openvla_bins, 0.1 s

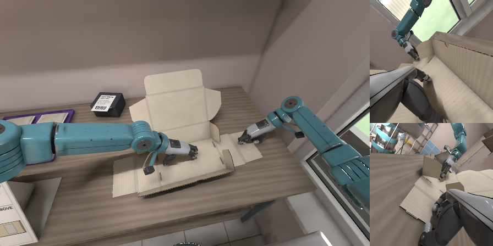R 275 92 672, -8 68 73, -99 4 -14, 21, tips 16 21 106, 17 71 107, 6 43 74. L -17 145 600, 1 62 79, -96 23 -17, 96, tips 15 13 122, 21 -106 124, 4 -106 125. Base. Head -11 48. Camera 556, 0 -67 -74

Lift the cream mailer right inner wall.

127 128 128 127 128 128 62 128 128 128 128 128 128 128 128 128 128 128 128 128 128 128 235 128 128 128 128 128 128 128 128 128 128 128 128 128 128
